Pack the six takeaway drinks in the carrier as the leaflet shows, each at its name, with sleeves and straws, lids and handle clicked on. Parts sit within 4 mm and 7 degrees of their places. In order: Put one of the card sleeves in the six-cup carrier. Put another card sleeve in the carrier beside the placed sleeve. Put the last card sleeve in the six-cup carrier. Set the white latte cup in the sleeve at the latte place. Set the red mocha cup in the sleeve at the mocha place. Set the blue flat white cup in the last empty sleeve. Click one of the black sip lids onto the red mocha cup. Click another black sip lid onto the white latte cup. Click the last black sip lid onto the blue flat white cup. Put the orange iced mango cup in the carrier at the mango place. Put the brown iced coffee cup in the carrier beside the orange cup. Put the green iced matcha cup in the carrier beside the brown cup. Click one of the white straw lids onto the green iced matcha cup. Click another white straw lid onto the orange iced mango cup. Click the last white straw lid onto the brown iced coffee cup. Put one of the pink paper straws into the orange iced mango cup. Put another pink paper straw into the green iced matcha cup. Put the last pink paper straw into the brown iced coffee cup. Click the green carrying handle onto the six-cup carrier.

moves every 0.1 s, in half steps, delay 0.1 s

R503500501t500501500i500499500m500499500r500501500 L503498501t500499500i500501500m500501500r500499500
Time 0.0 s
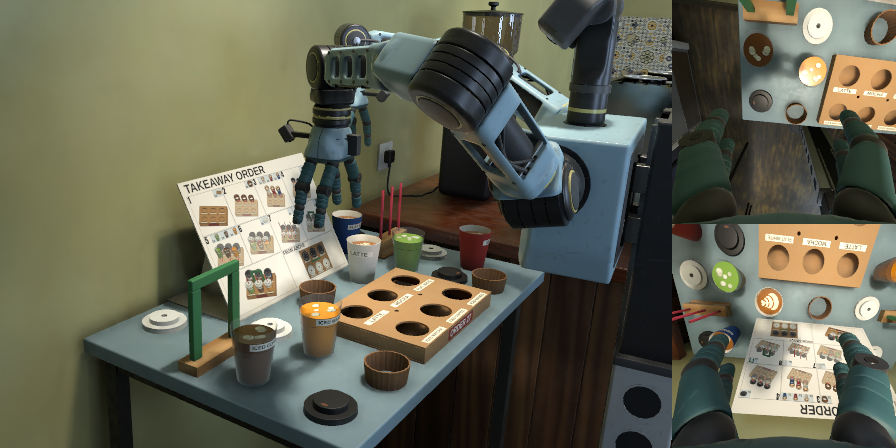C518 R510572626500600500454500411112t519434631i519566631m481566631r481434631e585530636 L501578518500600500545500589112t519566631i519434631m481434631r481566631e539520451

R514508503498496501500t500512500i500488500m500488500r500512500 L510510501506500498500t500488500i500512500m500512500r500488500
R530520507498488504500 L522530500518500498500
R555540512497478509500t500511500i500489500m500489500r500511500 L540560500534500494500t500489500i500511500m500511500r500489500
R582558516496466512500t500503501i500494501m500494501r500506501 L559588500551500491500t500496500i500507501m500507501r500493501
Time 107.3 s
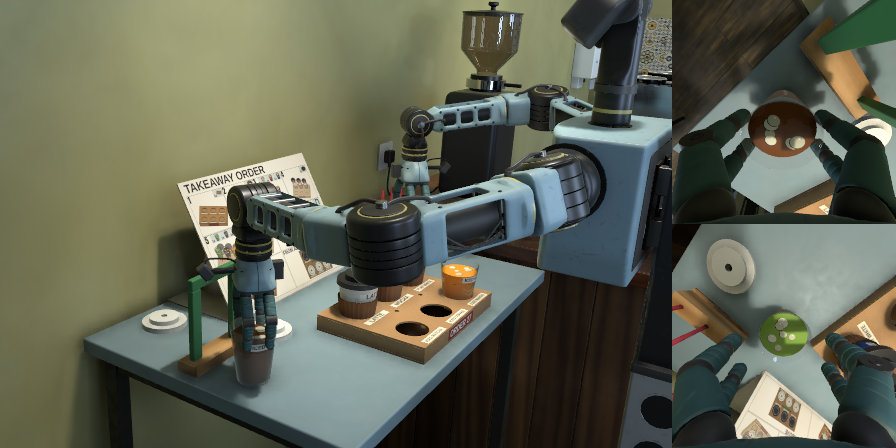C518 R550618650500600500526500403087t519448631i519551631m481551631r481448631e626552654 L472632515500600500471500596065t519539631i519458631m481459632r481538631e520570456

Lt500491499i500514499
L504486499
L504468499
L512450503
L528436506
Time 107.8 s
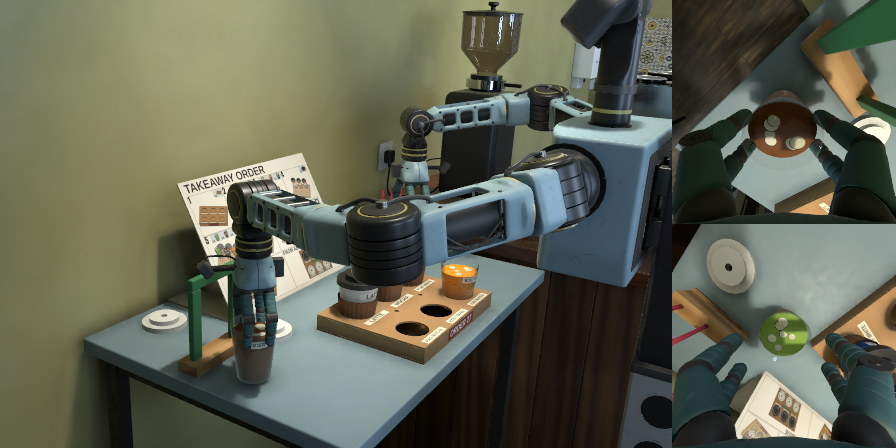C518 R550618650500600500526500403087t519448631i519551631m481551631r481448631e626552654 L472630515500600500471500596062t519538631i519459631m481460631r481537631e520570456

L554436513
L583446521500498500500
L608462526
L623478529
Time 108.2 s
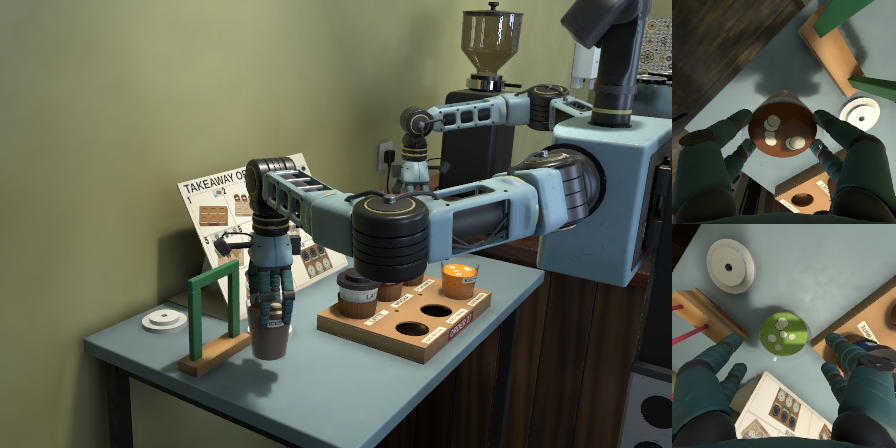C518 R550618650500600500526500403087t519448631i519551631m481551631r481448631e626552654 L480621518500600500470500595062t519538631i519459631m481460631r481537631e522568453

L630488534502498499500
L631494539e504494492
L632496543
L631496549500498497500
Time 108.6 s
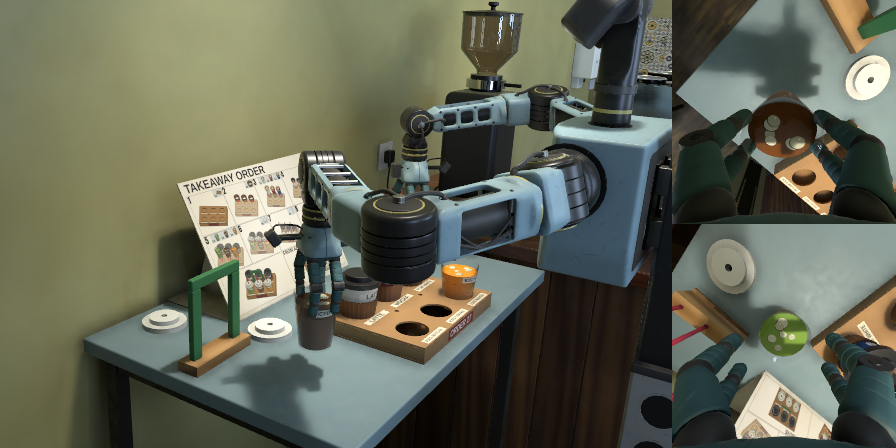C518 R550618650500600500526500403087t519448631i519551631m481551631r481448631e626552654 L500619523499600500469499595062t519538631i519459631m481460631r481537631e524567450

L628498554
L624498559
L621498565499498498500
L619496571
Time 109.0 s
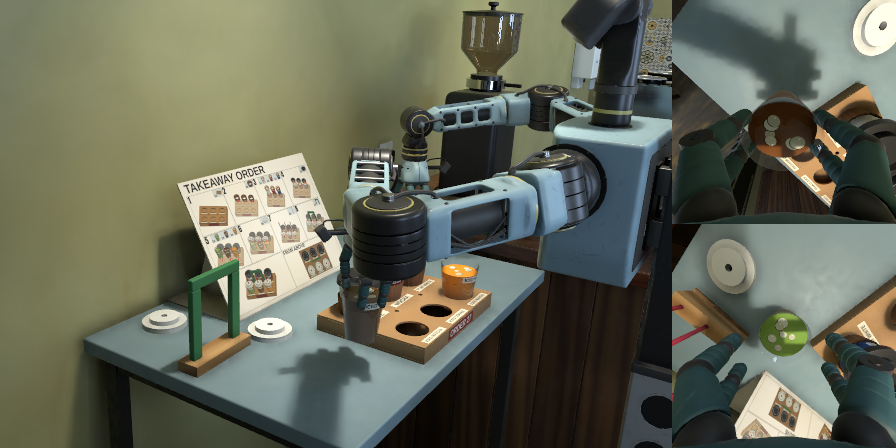C518 R550618650500600500526500403087t519448631i519551631m481551631r481448631e626552653 L520619532500600500468500595062t519538631i519459631m481460631r481537631e521568454

L615496580502498499500
L607496586502498499500e465518623
L602496592e471512633
L594496599502498499500e481512643
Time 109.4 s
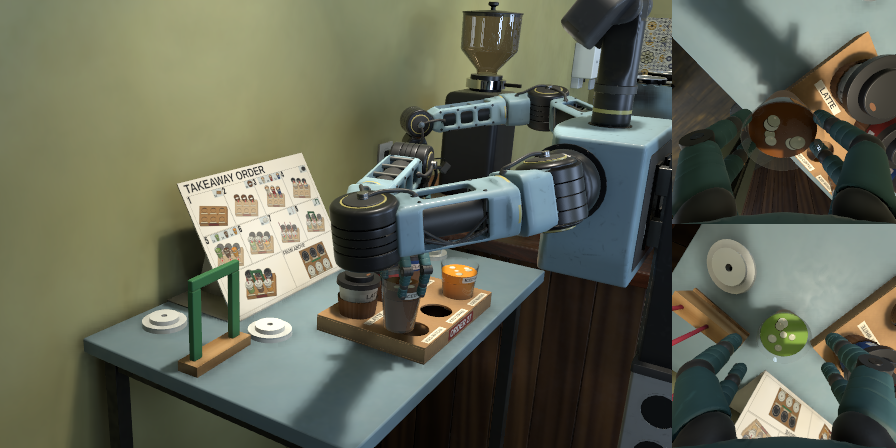C518 R550618650500600500526500403087t519448631i519551631m481551631r481448631e626552653 L537618545500600500467500594062t519538631i519459631m481460631r481537631e515571470

L585496603502498499500
L576496608502496499500
L567496603
L557498590
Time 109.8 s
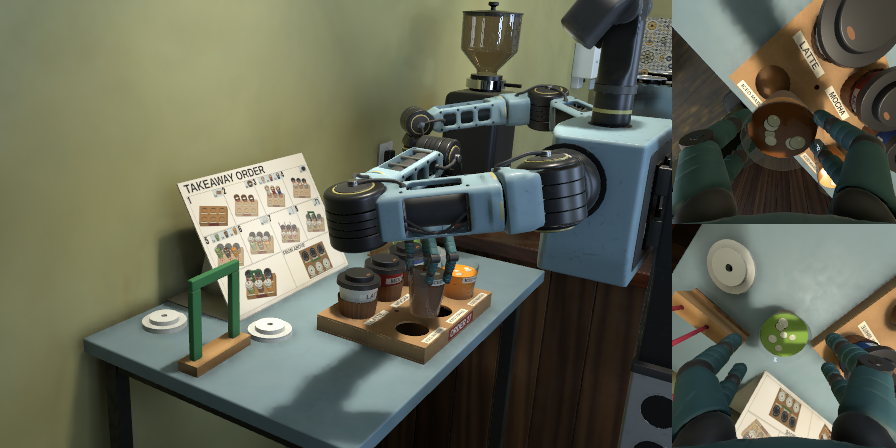C518 R550618650500600500526500403087t519448631i519551631m481551631r481448631e626552654 L551618562500600500466500594062t519538631i519459631m481460631r481537631e513573493

L542502569
L528510544
L515510522
L506508508
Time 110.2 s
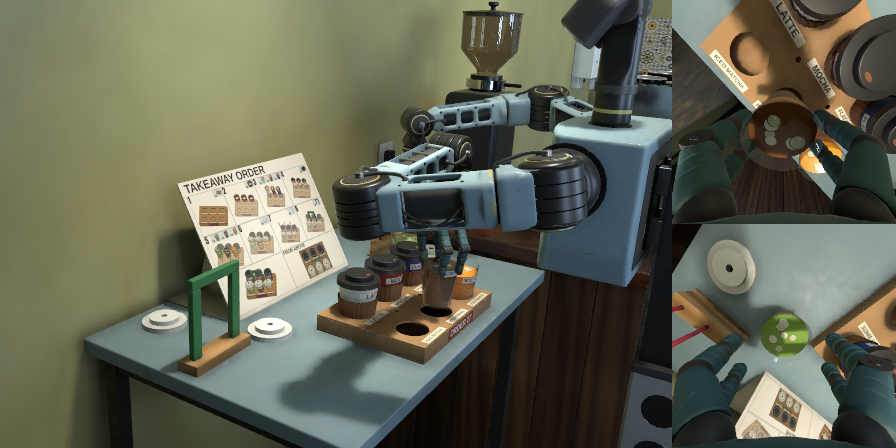C518 R550618650500600500526500403087t519448631i519551631m481551631r481448631e626552654 L557619573500600500465500594062t519538631i519460631m481460631r481537631e516574509

hold
hold
hold
hold
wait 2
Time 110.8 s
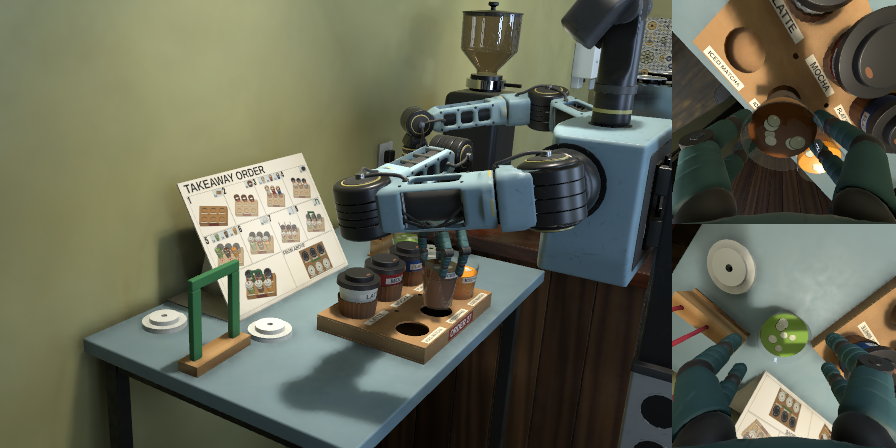C518 R550618650500600500526500403087t519448631i519551631m481551631r481448631e626552654 L558620574500600500465500594062t519538631i519459631m481460631r481537631e516574510

L499498496
hold
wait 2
L500504497500502500500
L499514498500506500500
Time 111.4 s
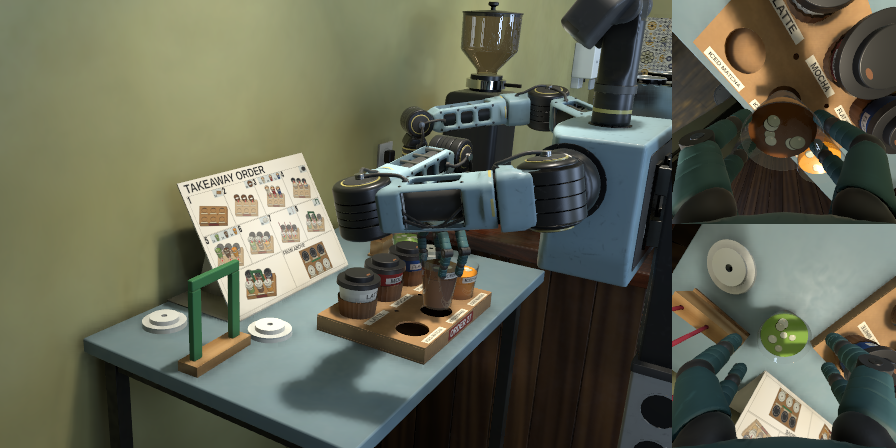C518 R550618650500600500526500403087t519448631i519551631m481551631r481448631e626552654 L557620573500600500465500594062t519538631i519459631m481460631r481537631e516574510

L499528498
L499538498
L500540497
L500534497
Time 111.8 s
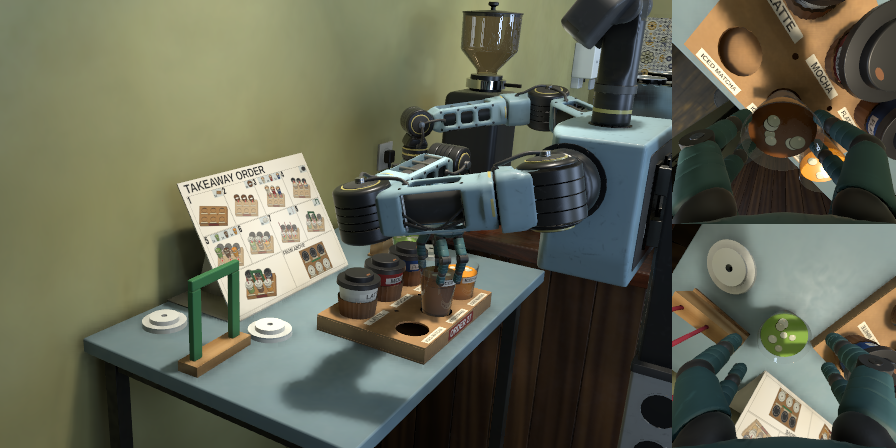C518 R550618650500600500526500403087t519448631i519551631m481551631r481448631e626552654 L557625574500600500468500595062t519538631i519460631m481460631r481537631e516576509

L502530496
L500522497
L500514497
hold
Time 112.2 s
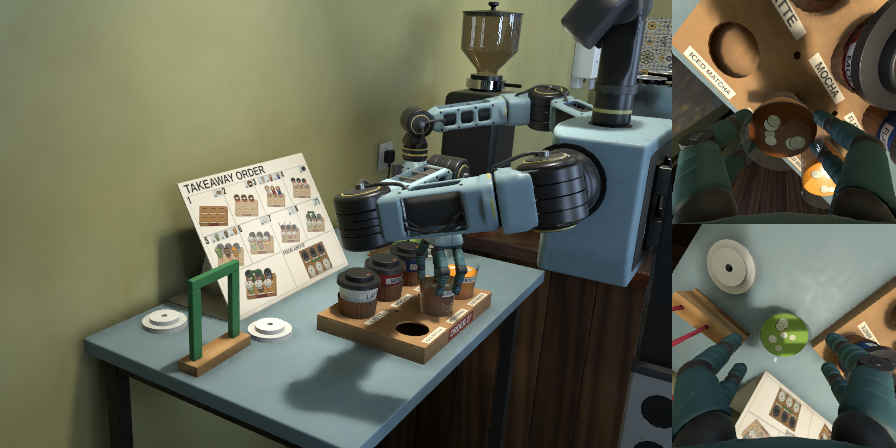C518 R550618650500600500526500403087t519448631i519551631m481551631r481448631e626552654 L557630574500600500468500595062t519538631i519460631m481460631r481537631e517578509

hold
hold
hold
R500518497 Lt500496500i500507500m500507500r500494500
R500538497 Lt500499500i500500499m500499500r500499500
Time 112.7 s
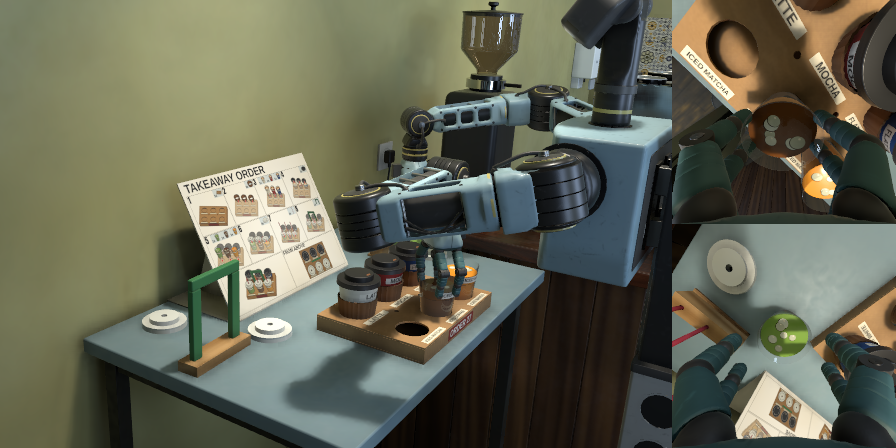C518 R550618650500600500526500403087t519448631i519551631m481551631r481448631e626552654 L557631574500600500468500595062t519538631i519459631m481460631r481537631e517579508

R500558497e489518499 Lt500502500i500498500m500498500r500502500
R500566497e486520498 L500494497t500504500i500496500m500496500r500504500
R500560497 L500478497t500511500i500490500m500490500r500512500
R500546497 L499458496t500512500i500490500m500489500r500514500
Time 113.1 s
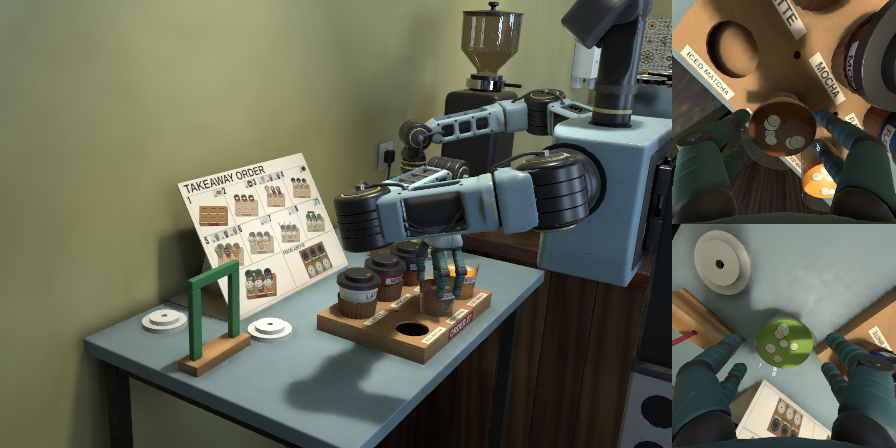C518 R549627650500600500526500403087t519448631i519551631m481551631r481448631e625554653 L557630574500600500468500595069t519541631i519456631m481457631r481540631e517579508

L486440496500494500500t500508500i500495500m500494500r500509500
R503512497 L465430492500486500500r500503500
L425436486500470500500
L387452478500454500500t500499500
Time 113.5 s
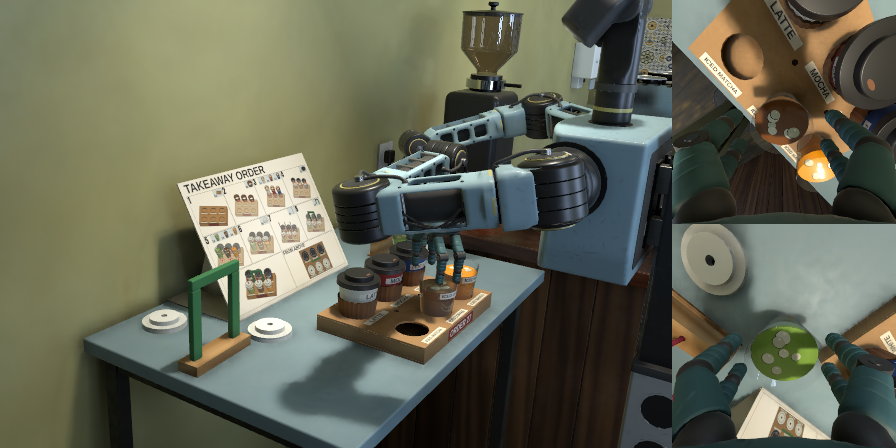C518 R550631650500600500526500403087t519448631i519551631m481551631r481448631e624556653 L554621573500600500464500593085t519551631i519449631m481449631r481551631e516575508

L357470471500442500500
L344482469498436501500
L338488468498434501500
R500498497 L338490468500434503500
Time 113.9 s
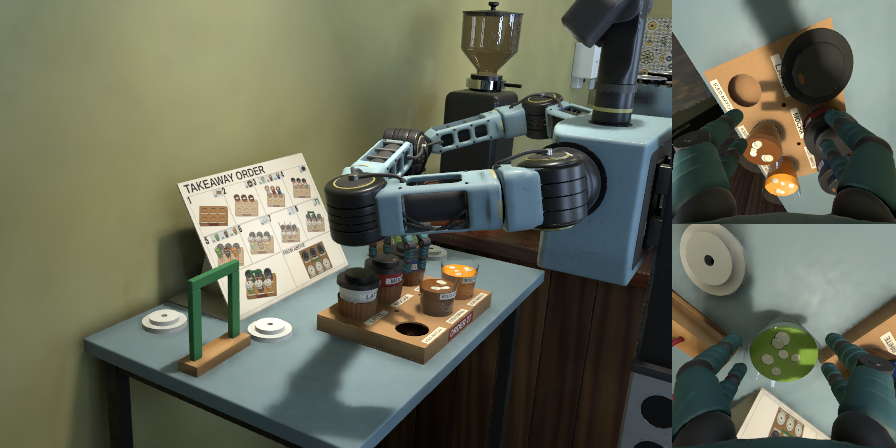C518 R550632650500600500526500403087t519448631i519551631m481551631r481448631e624556653 L532616569501600500437500578084t519550631i519450631m481449631r481551631e513571497

L337492469500434503500
L337492469500434503500
L337492469500434503500
L340494470500434503500
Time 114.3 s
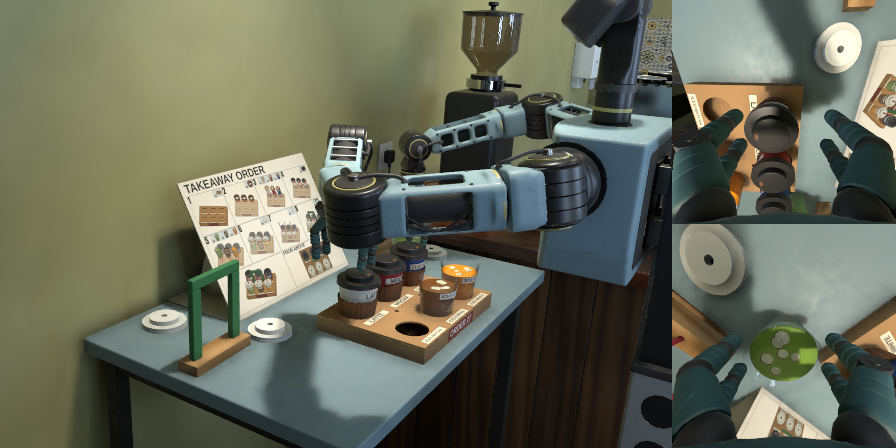C518 R550631650500600500526500403087t519448631i519551631m481551631r481448631e624556653 L506615564501600500413501550084t519550631i519450631m481449631r481551631e512570489

L345506470500438503500
L358518473500442503500
L393532478500456503500
L432540485500472503500
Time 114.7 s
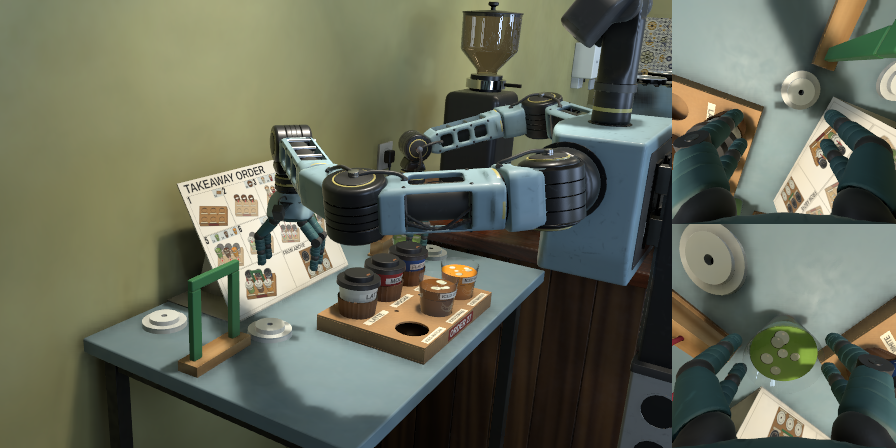C518 R550631650500600500526500403087t519448631i519551631m481551631r481448631e624556653 L481616560501600500402501518084t519550631i519450631m481449631r481551631e512568489

L468534492500486503500
L488522497
hold
hold
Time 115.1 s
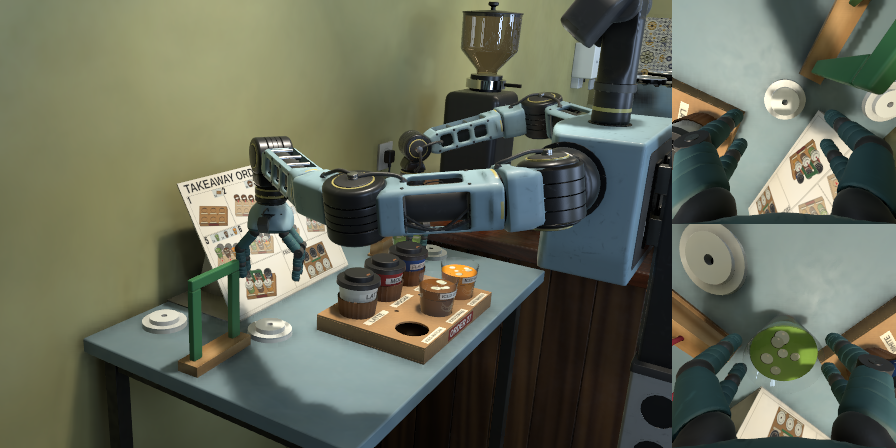C518 R550631650500600500526500403087t519448631i519551631m481551631r481448631e624556653 L475621558500600500400500509084t519550631i519450631m481449631r481551631e512570491

L502500499
hold
Rt500511500i500489500m500488500r500511500
hold
Rt500511500i500489500m500488500r500511500
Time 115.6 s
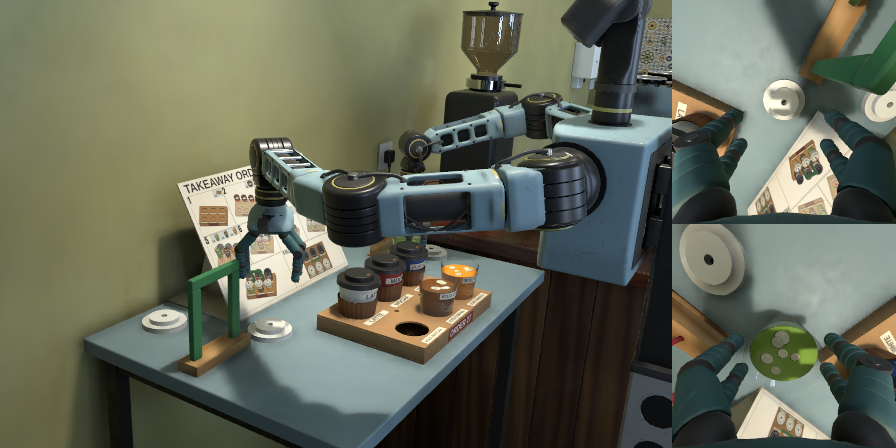C518 R550631650500600500526500403077t519454631i519547631m481547631r481453632e624556653 L474621558500600500400500509084t519550631i519450631m481449631r481551631e512570491

Rt500511500i500489500m500489500r500511500
Rt500502500i500497500m500497500r500502500
R502498499t500504499i500494499m500492499r500506499
Rt500507499i500488499m500487499r500511499
Rt500508499m500486499r500512499
R502488499
R502468499
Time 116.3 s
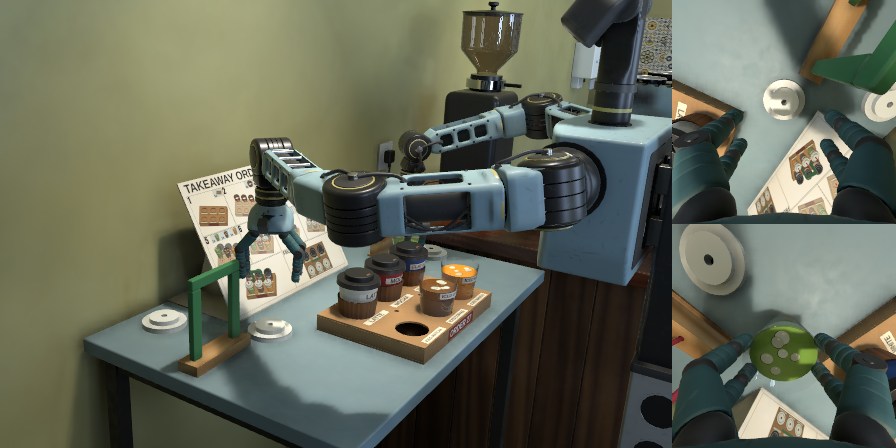C518 R550632650500600500526500403062t519461631i519539631m481539631r481461631e624556653 L474621559500600500400500509084t519550631i519450631m481449631r481551631e512570491

R500440497
R502410496500498500500
R502386490500492500500
R502370483500486500500
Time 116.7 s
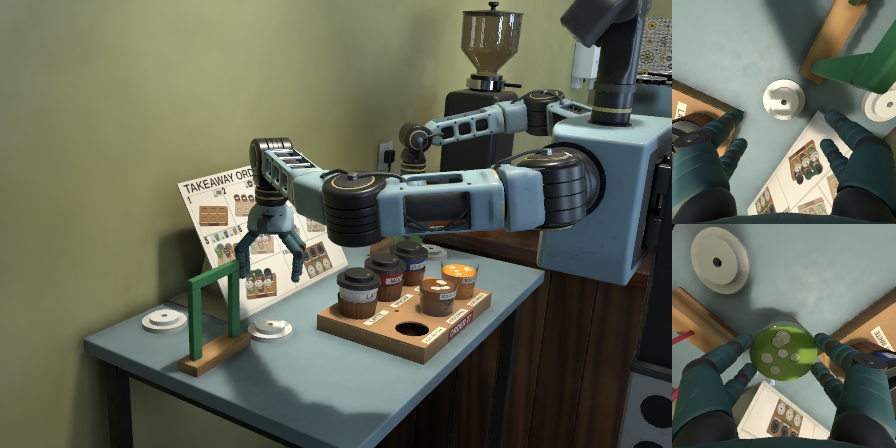C518 R549625650500600500526500403062t519461631i519539631m481539631r481461631e625554654 L474621559500600500400500509084t519550631i519450631m481449631r481551631e512570491

R500372472500474500500
R497382458500464500500
R496404444502450499500e486460486
R496432431502438499500
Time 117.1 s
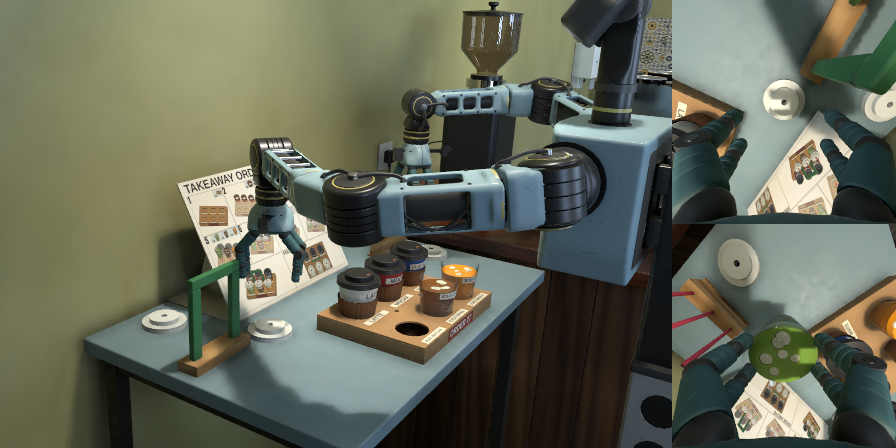C518 R549605646500600500537500407062t519461631i519539631m481538631r481461631e626547653 L475621559500600500400500509084t519550631i519450631m481449631r481551631e512570491

R496458421500426500500
R497480413499420498500
R496492408499416498500
R495496407500414500500
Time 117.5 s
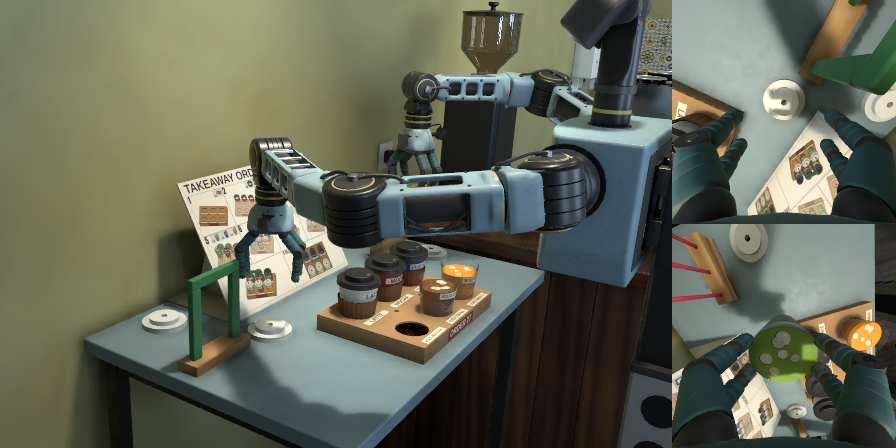C518 R548596635500600500568500427062t519461631i519539631m481538631r481461631e624543651 L474621558500600500400500509084t519550631i519450631m481449631r481551631e512570491

R495496407500414500500
R495498407500414500500
R496498408500414500500
R496498408500414500500e457494478
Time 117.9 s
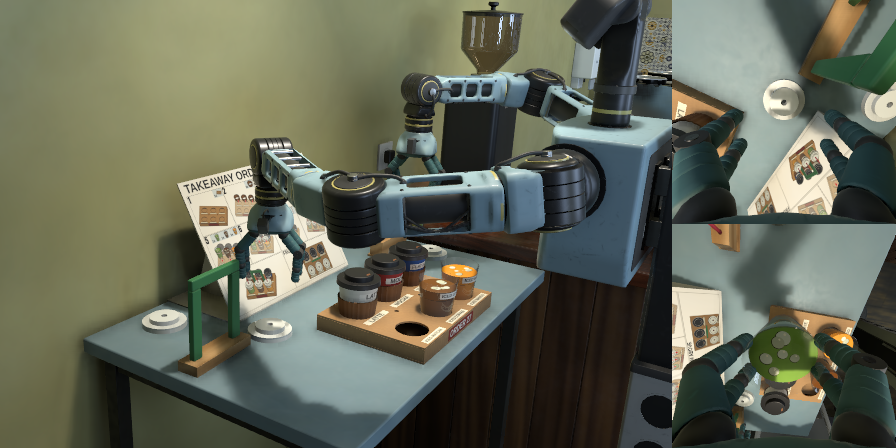C518 R547596620500600501594500467062t519461631i519539631m481538631r481461631e618543649 L474621558500600500400500509084t519550631i519450631m481449631r481551631e512570491

R496496408498414501500e454494475
R497496407499414498500e456494474
R497496407499414498500
R496496408500414500500
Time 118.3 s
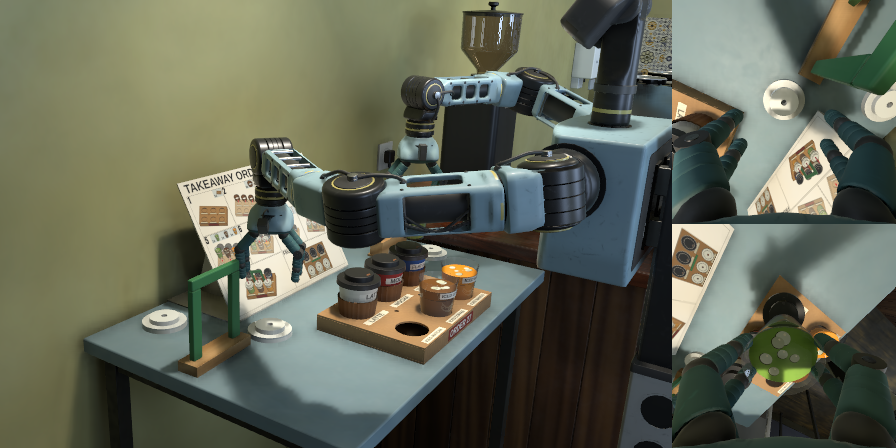C518 R546596606500600501599500515062t519461631i519539631m481538631r481461631e612542645 L474621558500600500400500509084t519550631i519450631m481449631r481551631e512570491

R496496408498414501500
R496496408498414501500
R496496408498414501500
R496496408500414500500
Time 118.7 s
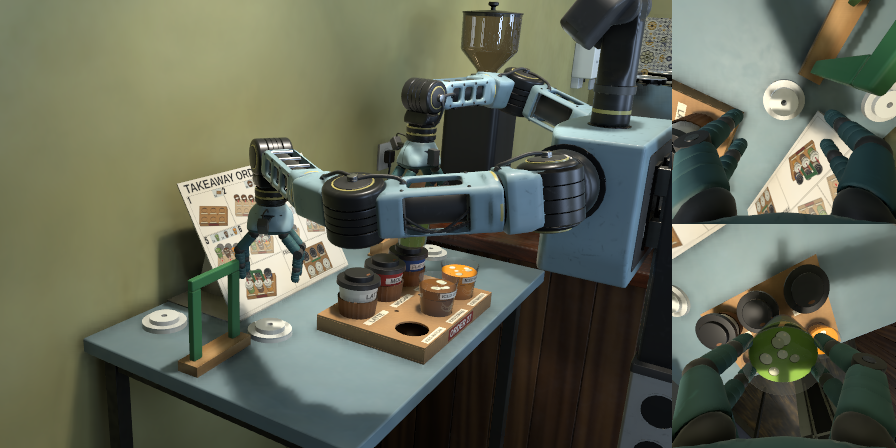C518 R545596591500600500581500559062t519461631i519539631m481538631r481461631e604542640 L474621558500600500400500509084t519550631i519450631m481449631r481551631e512570491

R496496408500414500500
R496498408500416500500
R496498408498416501500
R496498408498414501500
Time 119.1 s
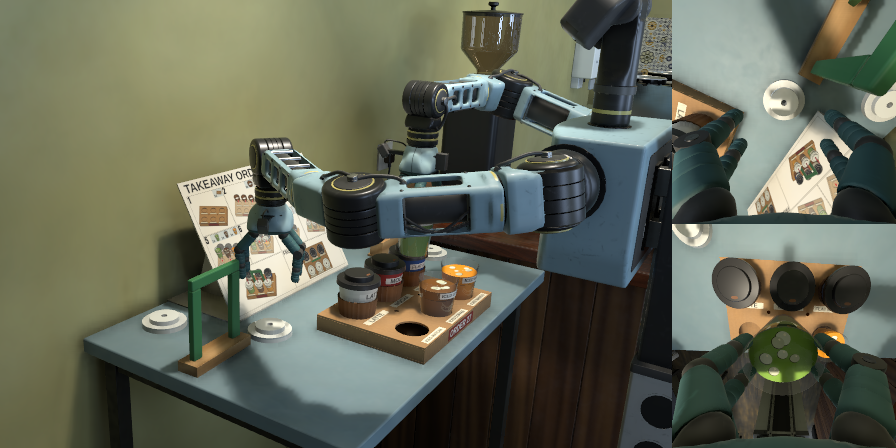C518 R544596576500600501544499590062t519461631i519539631m481538631r481461631e595543633 L474621558500600500400500509084t519550631i519450631m481449631r481551631e512570491

R497502410498416501500
R498514414500418500500
R499536422500426500500
R499562434500438500500
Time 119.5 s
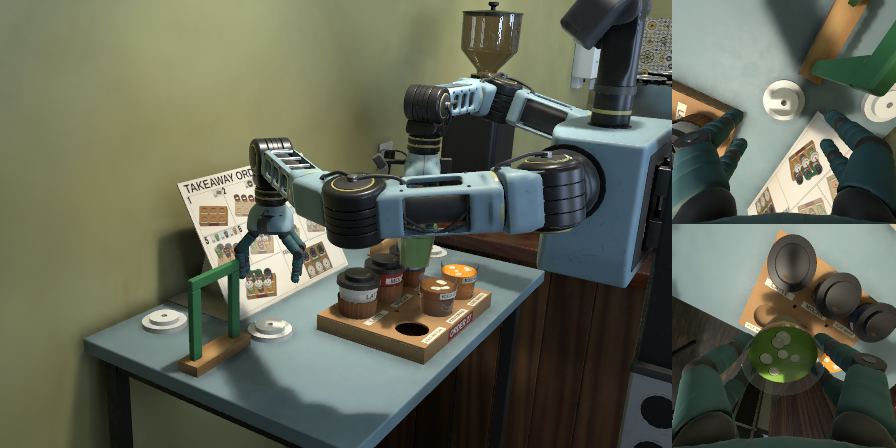C518 R543596562500600500498500600061t519461631i519539631m481538631r481461631e588544624 L474621558500600500400500509084t519550631i519450631m481449631r481551631e512570491

R500586449498452501500
R502600468498468501500
R503596482498480501500
R504580492
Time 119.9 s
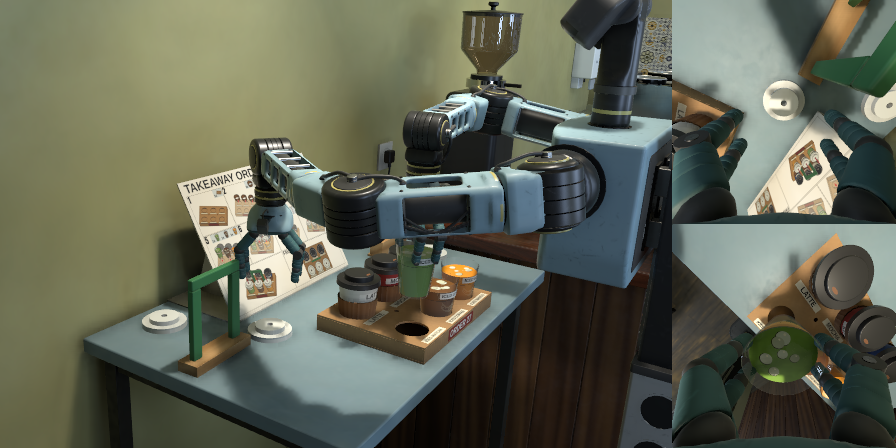C518 R543608552500600501468500595061t519461631i519539631m481538631r481461631e583551617 L474621558500600500400500509084t519550631i519450631m481449631r481551631e512570492

R503554497
R503530500
hold
hold
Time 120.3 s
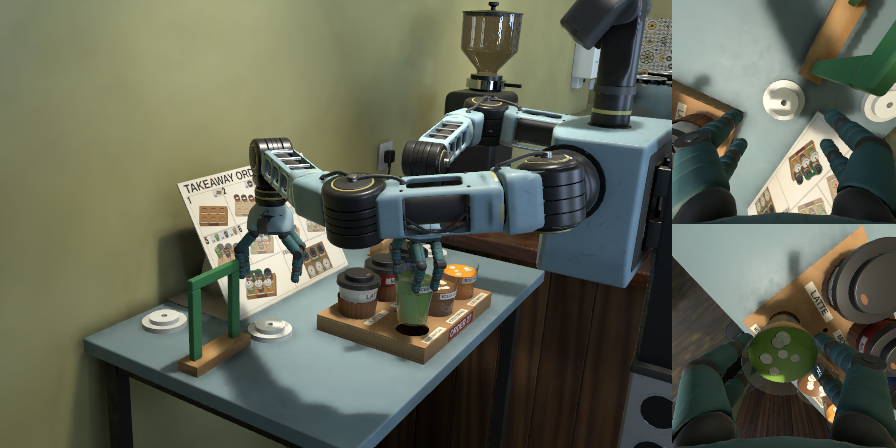C518 R543619551500600500464500593061t519461631i519539631m481538631r481461631e582556616 L474621558500600500400500509084t519550631i519450631m481449631r481551631e512570492

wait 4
R504496502
hold
hold
hold
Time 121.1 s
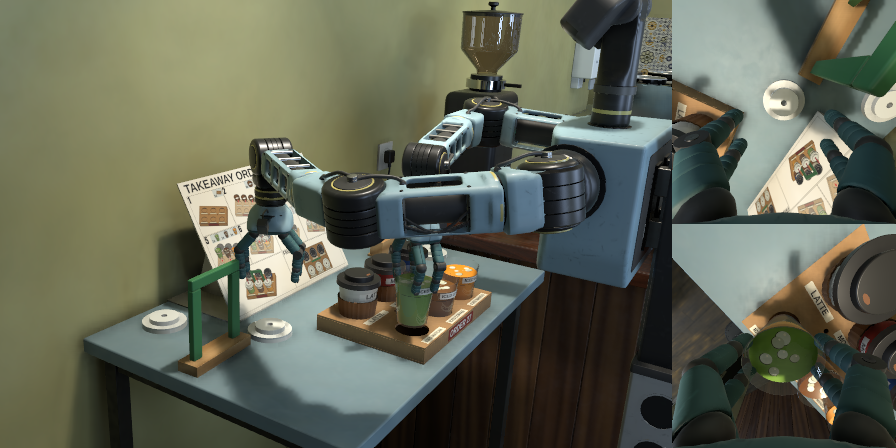C518 R543620551500600500464500593061t519461631i519539631m481538631r481461631e582556616 L474621558500600500400500509084t519550631i519450631m481449631r481551631e512570492

R504502502500496500500
R506510501503490500500
R506524501503490500500
R506538501503492500500
R504542502
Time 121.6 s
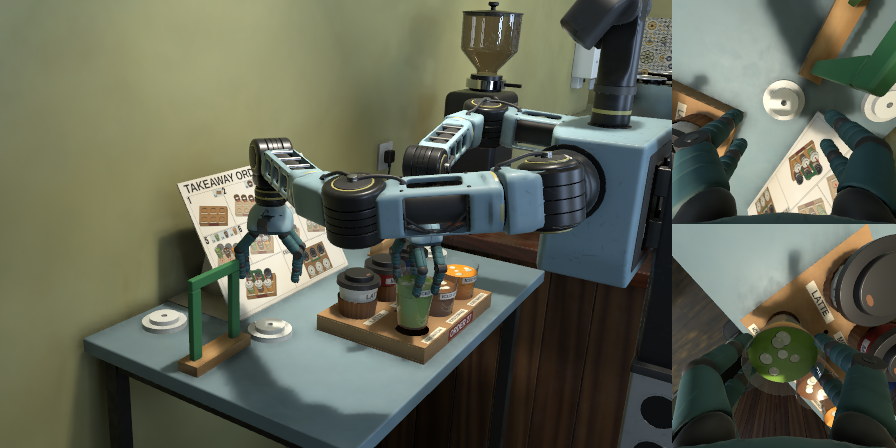C518 R543622551500600501461499592061t519461631i519539631m481538631r481461631e582556616 L474621558500600500400500509084t519550631i519450631m481449631r481551631e512570492

R504540502500498500500e497516497
R503532500e499512498
R503526500t499508500i501489499m501488498r501511499e499510498
R503516500e499508498
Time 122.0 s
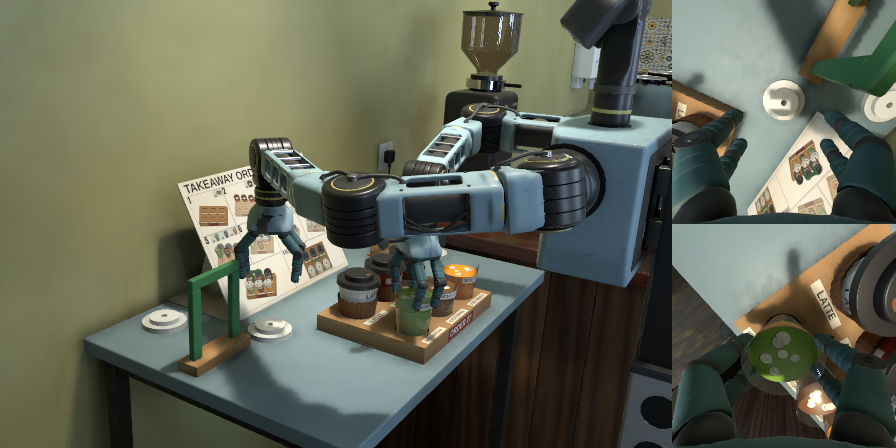C518 R543628552500600502460499591061t519461631i519539631m481538631r481461631e581559616 L474621558500600500400500509084t519550631i519450631m481449631r481551631e512570492

Re499502498 Le500498503
hold
hold
hold
